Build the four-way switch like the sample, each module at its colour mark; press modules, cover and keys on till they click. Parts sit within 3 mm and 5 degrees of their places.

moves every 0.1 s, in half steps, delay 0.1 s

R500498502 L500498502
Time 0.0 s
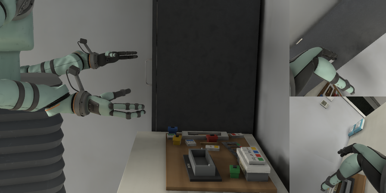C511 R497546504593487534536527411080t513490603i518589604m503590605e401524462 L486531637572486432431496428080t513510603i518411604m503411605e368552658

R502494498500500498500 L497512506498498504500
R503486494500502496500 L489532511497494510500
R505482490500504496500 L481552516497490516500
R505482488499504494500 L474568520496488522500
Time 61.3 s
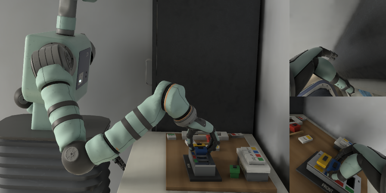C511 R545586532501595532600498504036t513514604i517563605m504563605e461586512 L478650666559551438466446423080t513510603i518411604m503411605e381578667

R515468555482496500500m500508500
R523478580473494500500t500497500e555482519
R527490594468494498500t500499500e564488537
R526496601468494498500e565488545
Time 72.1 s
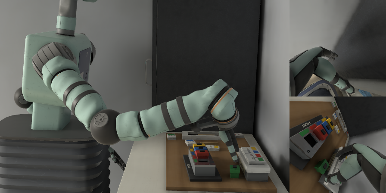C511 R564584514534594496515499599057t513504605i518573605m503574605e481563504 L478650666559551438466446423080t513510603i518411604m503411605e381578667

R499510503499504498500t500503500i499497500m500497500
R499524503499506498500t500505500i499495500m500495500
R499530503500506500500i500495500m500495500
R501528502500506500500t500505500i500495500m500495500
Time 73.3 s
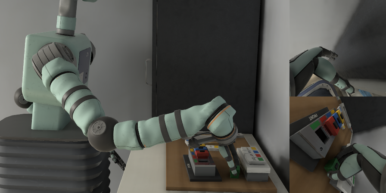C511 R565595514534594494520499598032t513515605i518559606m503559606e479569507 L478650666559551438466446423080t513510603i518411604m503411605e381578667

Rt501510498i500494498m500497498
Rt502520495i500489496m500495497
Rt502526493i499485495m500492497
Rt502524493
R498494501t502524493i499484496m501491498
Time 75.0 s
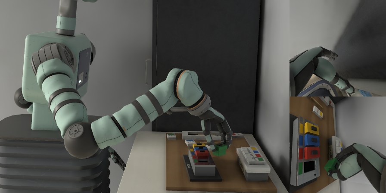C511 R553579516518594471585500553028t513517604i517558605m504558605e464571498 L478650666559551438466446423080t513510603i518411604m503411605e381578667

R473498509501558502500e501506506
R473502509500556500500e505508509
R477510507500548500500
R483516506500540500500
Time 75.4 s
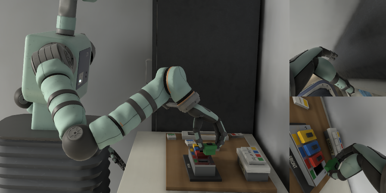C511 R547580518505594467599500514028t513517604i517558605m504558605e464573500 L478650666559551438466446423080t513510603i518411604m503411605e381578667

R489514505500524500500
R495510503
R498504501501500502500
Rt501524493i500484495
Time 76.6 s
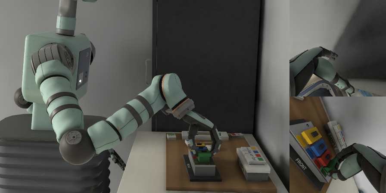C511 R545585518503594466600498503028t512517604i518558605m504559605e462575501 L478650666559551438466446423080t513510603i518411604m503411605e381578667

R498510501
R498510501
R500510500
R500512500
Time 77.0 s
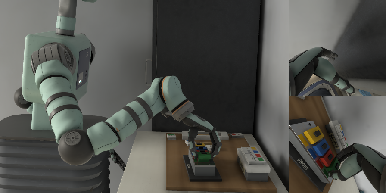C511 R545587518503594465600498503028t511517604i518558605m504559605e461576501 L478650666559551438466446423080t513510603i518411604m503411605e381578667

hold
hold
hold
R498500501t502513498i500492498m500495499
R498498501500500500500t500499500i500499500m500499500
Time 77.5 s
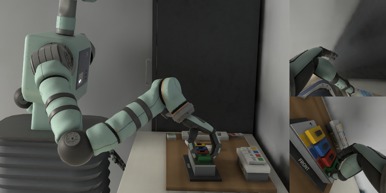C511 R545588518503594465600497503028t511517604i517558605m504559605e461576501 L478650666559551438466446423080t513510603i518411604m503411605e381578667

Ri500501500m500501500
R498496501t500499500i500502500m500502500
Rt500499500i500502500m500502500
R498494501t500498500i500502500m500503500
R499490503t501494500i500507500m500507500
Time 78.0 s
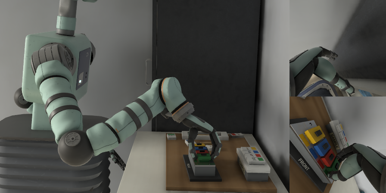C511 R545587518503594465600497503034t511514605i518560606m504561606e461576501 L478650666559551438466446423080t513510603i518411604m503411605e381578667

R499484503t501496500
R499478503t501498500
R498478501
R498486501
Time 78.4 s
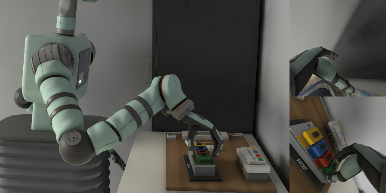C511 R545585518503594466600497503044t512511605i518567606m504567606e462575501 L478650666559551438466446423080t513510603i518411604m503411605e381578667

hold
hold
R498494501511500499500t500504500i500497500m500496499
R497492499522502500500t500510500i500491500m500491499
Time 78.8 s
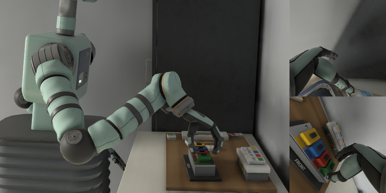C511 R545584518503594465600497503044t512511605i518567606m504568606e462575500 L478650666559551438466446423080t513510603i518411604m503411605e381578667

R498492496525502501500t500513500i500488500m500487500
R498490496526502503500t501504500i500498500m500499500
R498490496528502502500t501512497i500493498m500496499
R497492499525502501500t500502500i500496500m500496500
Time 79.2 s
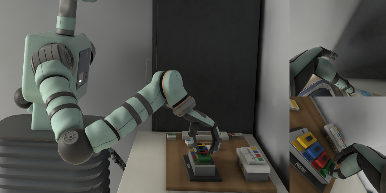C511 R545582518502599486600498501025t513521605i518559606m504559605e461574499 L478650666559551438466446423080t513510603i518411604m503411605e381578667

R497494499520502499500t500504499i500495499m500497499
R497494499515500499500t501510497i500492498m500495499
Rt500499500i500499500m500499500
R498500501t500506499i500496499m500497500
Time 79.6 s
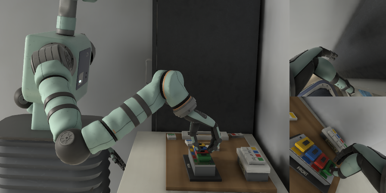C511 R545582517502600499600498500014t513527603i518552604m504555604e459575499 L478650666559551438466446423080t513510603i518411604m503411605e381578667

R499506503t499495502i500504501m500500501
R499512503t500502500i500499500m500499500
R499514503t500495501i500504501m500501500
R498514501m500501500e496514511
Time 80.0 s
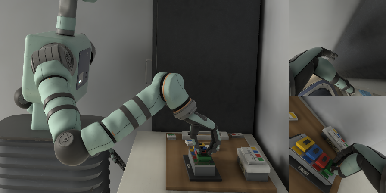C511 R545584517502600500600498500012t513528604i518552604m504553605e459576500 L478650666559551438466446423080t513510603i518411604m503411605e381578667

R498522501t500496501i500503501
R500530500i500503501
R500530500m500502501
Rt500502500i500499500m500501501
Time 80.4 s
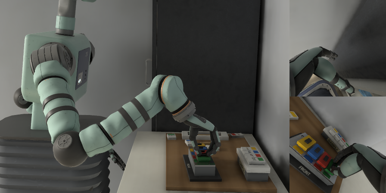C511 R544585518504600499600496500012t513528603i517552604m504553604e458577501 L478650666559551438466446423080t513510603i518411604m503411605e381578667

R502510499t500503500i500497499m500499500
R503494501t500504499i500496499
R503482514t501505499i500495499m500498500
R501474529t500503499i500498500
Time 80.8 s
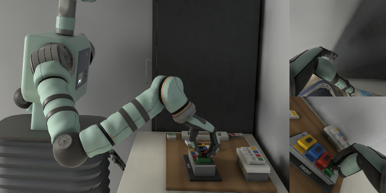C511 R544585518502600500600498500009t513530603i517551604m504553604e458577501 L478650666559551438466446423080t513510603i518411604m503411605e381578667

R497478535t500493502i500505501m500501501
R496488536
R497494521
hold
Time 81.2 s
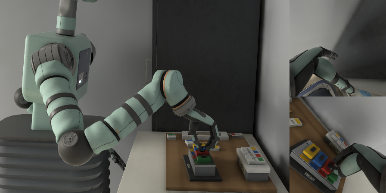C511 R544582524502600499600498500012t513528604i517553605m504553605e461576501 L478650666559551438466446423080t513510603i518411604m503411605e381578667

hold
hold
hold
hold
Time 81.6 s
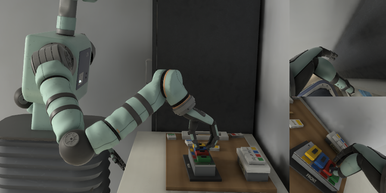C511 R545582525502600500600498500016t513525604i517554605m504554605e461576501 L478650666559551438466446423080t513510603i518411604m503411605e381578667

R499496503501500502500
R499498503
R499504503
R499512503
R499514503
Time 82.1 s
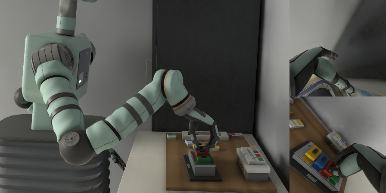C511 R545583525501600500600499500016t513525604i517554605m504554605e461576501 L478650666559551438466446423080t513510603i518411604m503411605e381578667

R498514501
R498524501
R499530503t499500500m500501501
R500526500
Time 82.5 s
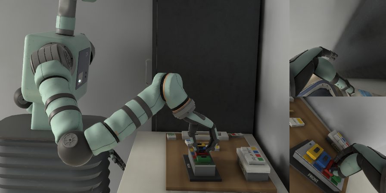C511 R544585525502600500600498500016t513525604i517555605m504553604e460577502 L478650666559551438466446423080t513510603i518411604m503411605e381578667

hold
R502510499t501504499i500496499m500499500
R503496501t501510497i500492498m500497499
R503484514t502517494i500488496m500494498
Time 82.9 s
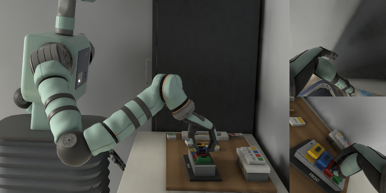C511 R544585525501600500600499500015t513527604i517556605m503554604e461577501 L478650666559551438466446423080t513510603i518411604m503411605e381578667

R499474530t502514496m500496499
R497478538t500491503i500504502m500503502e516500510
R496488536m500505502
R497502521
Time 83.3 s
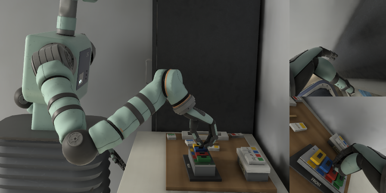C511 R545583530501600500600499500000t514537601i517548603m503550604e464576502 L478650666559551438466446423080t513510603i518411604m503411605e381578667

R499512507
R498514501
R498514501
R498524501i500501500
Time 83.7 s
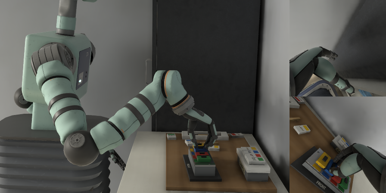C511 R545584533501600500600499500016t513525604i517553605m503554605e464577504 L478650666559551438466446423080t513510603i518411604m503411605e381578667

R500530500t499499500
R500530500i501501500m500500501
R502524499
R502510499501500502500
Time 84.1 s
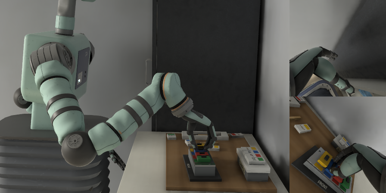C511 R544586533502600500600498500016t513526604i517555605m503555605e463578504 L478650666559551438466446423080t513510603i518411604m503411605e381578667

R501496502t500501500i500498499m500499500
R503484514t501506498i500494498m500498499
R501476529t501511497i499492498m500496499
R496478536t500497501i500502501m500501500
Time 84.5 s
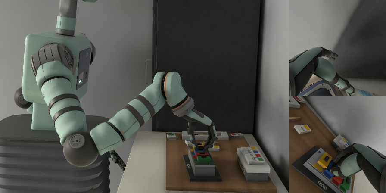C511 R545584535501600500600499500011t513529603i518551604m503553605e466577504 L478650666559552438466446423080t513510603i518411604m503411605e381578667

R495488534t499494502e515504512
R497502521m500502501
R499512507
R500514500
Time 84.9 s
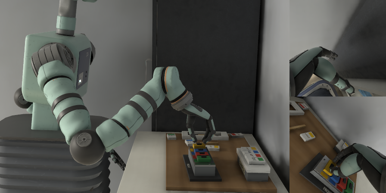C511 R544583540502600500600498500015t513526604i518554605m503554605e467578506 L478650666559551438466446423080t513510603i518411604m503411605e381578667

R498516501
R499524503
R499530503m500501501
R500532500
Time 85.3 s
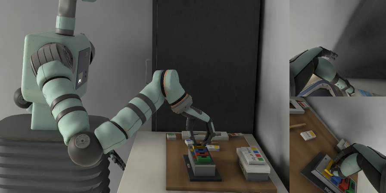C511 R544585540503600500600497500017t512524604i518554605m503553604e466579507 L478650666559551438466446423080t513510603i518411604m503411605e381578667

R502524499
R502510499t501498501
R503496501t501501500i500497499
R503484501500500500500t502506498i500493498m500498499
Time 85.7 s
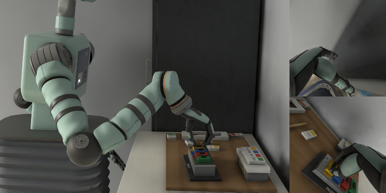C511 R544585540502600500600498500016t512526604i518555605m503554605e466579506 L478650666559551438466446423080t513510603i518411604m503411605e381578667

R500474500t502511497i500491498m500497499
R496478502t500497501i500502501m500501500
Rm500502501
Ri500505501
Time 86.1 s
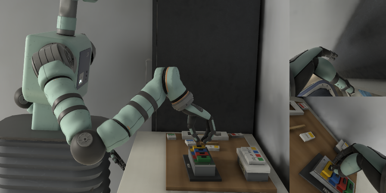C511 R545582540502600500600498500009t513530603i518551605m503553604e468577505 L478650666559551438466446423080t513510603i518411604m503411605e381578667

Rt500497501
hold
hold
hold
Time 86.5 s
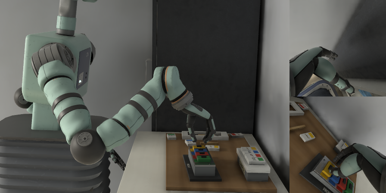C511 R545582540502600500600498500017t513525605i518554605m503554605e468577505 L478650666559551438466446423080t513510603i518411604m503411605e381578667

R498498501
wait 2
R498496501
hold
R498492505500498500500t500495500i500505500m500505500
R500482509498494501500t500489500i500511500m500511500
R505480527496482500500t500484500i500516500m500515500e522494509
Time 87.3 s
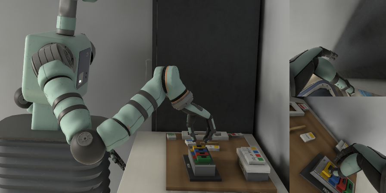C511 R545581541501600500600499502025t513520605i518558605m503559605e469576505 L478650666559551438466446423080t513510603i518411604m503411605e381578667

R510488555492464497500t500482500i500518500m500517500e531500522
R514494576489450496500t500481500i500518500m500518500e538502530
R515500587487444497500t500482499i500515500m500518500e540502536
R514502589487442496500i500510500e538502539
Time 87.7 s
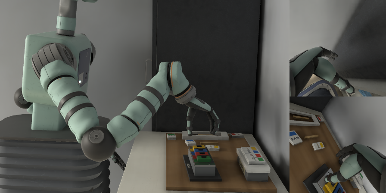C511 R547580553504600494595498530064t513501605i518578606m503578606e474576509 L478650666559551438466446423080t513510603i518411604m503411605e381578667

R515502587487442493500i500506500e536502540
R514504585489442492500e535504543
R514506585491442491500t500499500i500501500e532504545
R514506585493442490500e531502547
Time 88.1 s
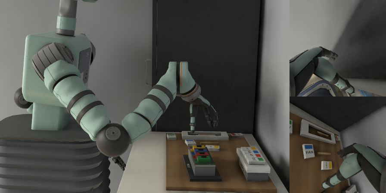C511 R552582574514598487569499572080t513492604i518586605m503587605e485576521 L478650666559551438466446423080t513510603i518411604m503411605e381578667

R512506586492440488500e529500548
R512510586494440488500e527500549
R513510583495442487500e526500552
R513510574496448488500
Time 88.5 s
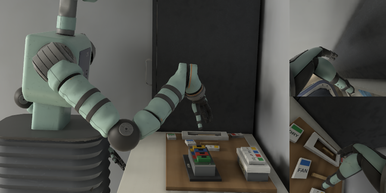C511 R555584590526596491536499593080t512492604i518587605m503587605e490576529 L478650666559551438466446423080t513510603i518411604m503411605e381578667

R510512560497458490500
R506510542500470491500
R502506521502484495500
R498502510501492497500
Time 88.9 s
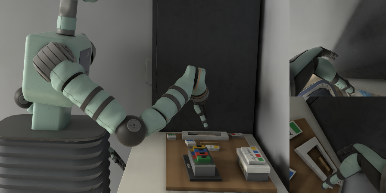C511 R558587602534594498508499600080t512492604i518587605m503587605e494576538 L478650666559551438466446423080t513510603i518411604m503411605e381578667

R499500503
hold
hold
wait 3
R497496499
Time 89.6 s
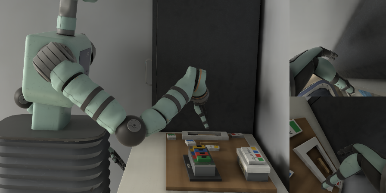C511 R558587603534594499506499600080t512492604i518587605m503587605e494576538 L478650666559551438466446423080t513510603i518411604m503411605e381578667

hold
R497498499
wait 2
R496510500t500503501i500498500m500497500
R496524500t500505501i500496500m500495500
R496528500i500495500
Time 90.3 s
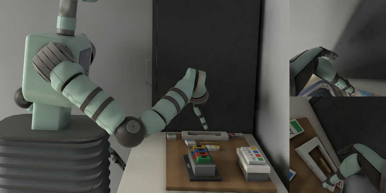C511 R558590603534594499506499600078t513494605i518584605m503584605e492577538 L478650666559551438466446423080t513510603i518411604m503411605e381578667

R494528501t500504500i500495500m500495500
R496524500t500503500i500495500m500495500
R498518501t500503500i500495500m500495500
R498512501t500503500i500495500m500495500
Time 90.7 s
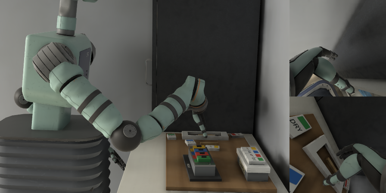C511 R557596603534594499506499600067t513499605i518578605m503578605e490580539 L478650666559551438466446423080t513510603i518411604m503411605e381578667

R498506501t500503500i500495500m500495500
R497502499i500495500m500495500
Rt500503500i500495500m500495500
Ri500495500m500495500
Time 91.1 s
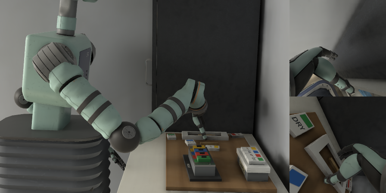C511 R557597603534594499506499600058t513502605i518573605m503573605e490581539 L478650666559551438466446423080t513510603i518411604m503411605e381578667

Rt500498500i500499500m500495500
Rt500505500i500496500m500499500
Rt500514500i500492500m500498499
Rt501522499i500488499m500496499
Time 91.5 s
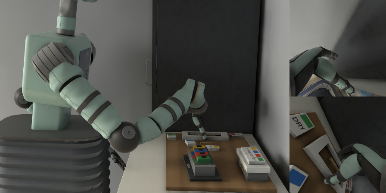C511 R557597603534594499506499600056t513502605i518571605m503572605e490581539 L478650666559551438466446423080t513510603i518411604m503411605e381578667

Rt501519499m500494499
R500494500t501519499i500486499m500492499
R499484498
R496470493500504500500
R494460474500516500500e499496485
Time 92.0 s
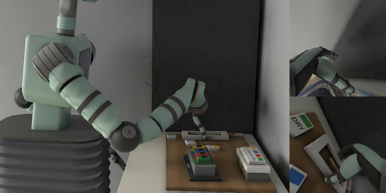C511 R557596603534594499506499600055t513504605i518571605m503571605e490580538 L478650666559551438466446423080t513510603i518411604m503411605e381578667

R491458455500528500500
R487464444500534500500
R487472439500536500500
R489478438498538501500
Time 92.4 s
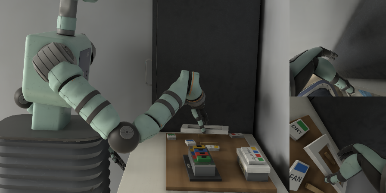C511 R555588592533594492527499596055t513503605i518570605m503571605e487579530 L478650666559551438466446423080t513510603i518411604m503411605e381578667

R489482438498536501500e480502470
R489484438500536500500
R490484440500538500500
R488486441500538500500
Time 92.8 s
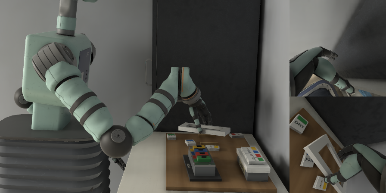C511 R553585580530594483550499587055t513503605i518570605m503571605e484580525 L478650666559551438466446423080t513510603i518411604m503411605e381578667

R489488438498536501500
R489488438498536501500e481502476
R490488440500536500500e481502480
R489490438500536500500e481500480
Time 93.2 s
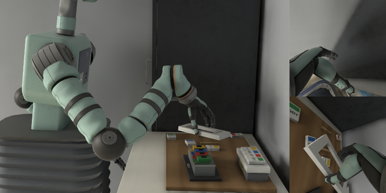C511 R551582566524594476572499569055t513503605i518570605m503571605e480580519 L478650666559551438466446423080t513510603i518411604m503411605e381578667

R489490438498538501500
R487492439498538501500
R488492441500536500500
R490494440500536500500
